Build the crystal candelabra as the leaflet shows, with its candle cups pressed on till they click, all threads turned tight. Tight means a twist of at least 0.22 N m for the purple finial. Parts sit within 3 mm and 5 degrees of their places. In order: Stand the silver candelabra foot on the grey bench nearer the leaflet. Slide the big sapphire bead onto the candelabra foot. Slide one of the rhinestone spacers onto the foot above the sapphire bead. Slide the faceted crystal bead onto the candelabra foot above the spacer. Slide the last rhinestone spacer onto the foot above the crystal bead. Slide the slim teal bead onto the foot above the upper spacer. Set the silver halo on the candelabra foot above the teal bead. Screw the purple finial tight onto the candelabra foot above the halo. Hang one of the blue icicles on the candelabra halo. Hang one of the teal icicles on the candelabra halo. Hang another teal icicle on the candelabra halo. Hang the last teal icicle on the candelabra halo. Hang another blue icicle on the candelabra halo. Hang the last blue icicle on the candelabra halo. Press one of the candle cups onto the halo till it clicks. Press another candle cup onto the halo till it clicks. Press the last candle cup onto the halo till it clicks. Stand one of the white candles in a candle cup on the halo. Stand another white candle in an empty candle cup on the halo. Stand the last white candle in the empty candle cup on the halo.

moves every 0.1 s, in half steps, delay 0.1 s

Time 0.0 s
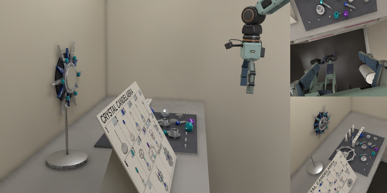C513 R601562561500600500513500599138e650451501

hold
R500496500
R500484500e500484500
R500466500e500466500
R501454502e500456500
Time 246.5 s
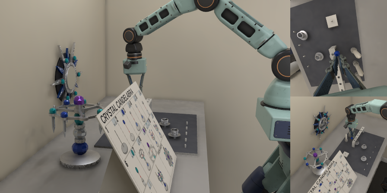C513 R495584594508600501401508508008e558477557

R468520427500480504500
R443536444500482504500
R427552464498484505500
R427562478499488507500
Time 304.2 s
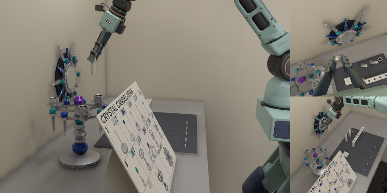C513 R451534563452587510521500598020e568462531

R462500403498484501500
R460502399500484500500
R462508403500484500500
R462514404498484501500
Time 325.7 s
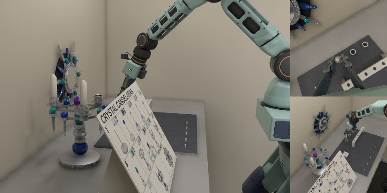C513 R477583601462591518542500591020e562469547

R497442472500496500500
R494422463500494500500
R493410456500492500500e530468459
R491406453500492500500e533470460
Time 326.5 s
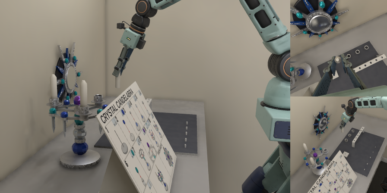C513 R474548584461591515533499594020e575458535

R488430436500490500500e522486482
R486452423500486500500e518488479
R483476409500484500500e511494478
R480492399498482501500e507496476
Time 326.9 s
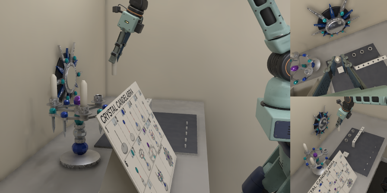C513 R471534569460591511525499597020e580454531

R481502392498480501500
R483506391500480500500
R482514394500482500500
R482522394500482500500
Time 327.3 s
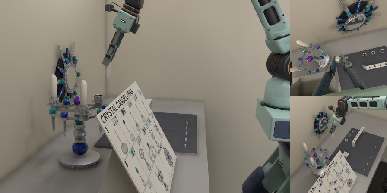C513 R467535545459591505510499599020e581454525

R482526403498482501500
R485526408498484501500
R489522433500488500500
R494514455500492500500
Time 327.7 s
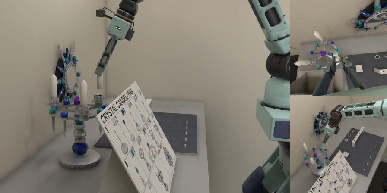C513 R464540525458591500498499600020e579456520

R497504481
hold
hold
hold
R501504502499500498500
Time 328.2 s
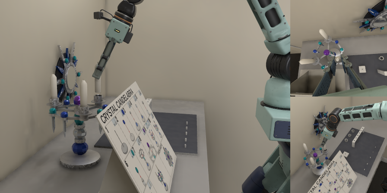C513 R463541521458591499496499600020e578457519

R500506500
R502512499
R503516501499500498500
R502518499
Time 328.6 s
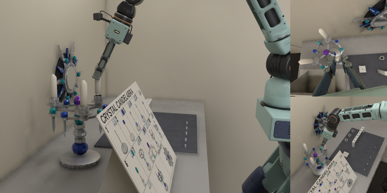C513 R463543521459591499496500600020e577457519

R498520501
R500520500
R501518502
R501514502
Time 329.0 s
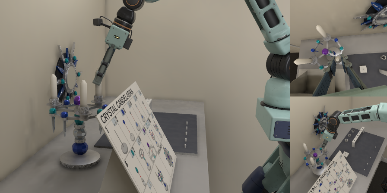C513 R463547521460591498496500600020e576458519

R500508500
R500504500
hold
hold
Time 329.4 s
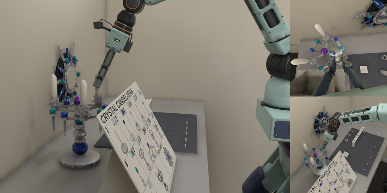C513 R463549521459591498496500600020e575458519

R500502500500500500517
R501500502
R505496502
R513486502
R528472501
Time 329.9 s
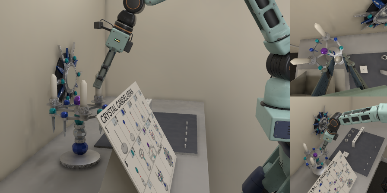C513 R464549521459591498496500600037e576458519

R541460501499500498509
R556450502
R563448503500500500525
R570450503
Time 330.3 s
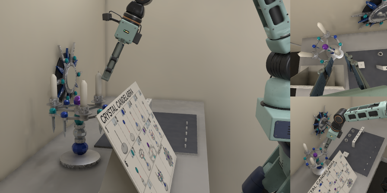C513 R472541522460591498496501600046e585452521

R577452504501500497527
R577456504
R570460503
R554470503
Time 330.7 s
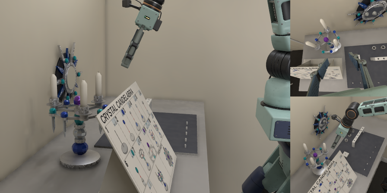C513 R488530522459591498496500600079e602445525

R535482502
R516494500
hold
R498500501500500500500
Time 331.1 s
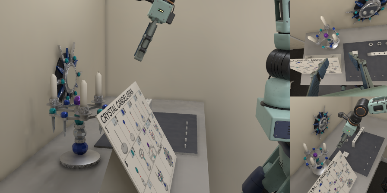C513 R497526523460592498496500600079e611443528

hold
hold
hold
hold
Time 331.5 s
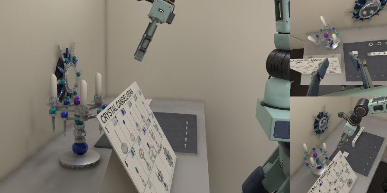C513 R497526523460592498496500600079e611443528

hold
hold
hold
hold
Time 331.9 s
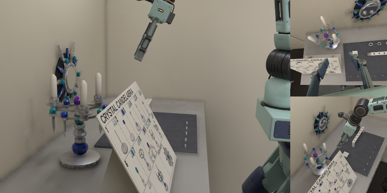C513 R497526523460592498496500600079e611443528

hold
hold
hold
hold
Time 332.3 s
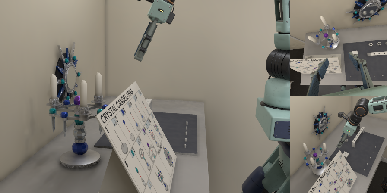C513 R497526523460592498496500600079e611443528

done
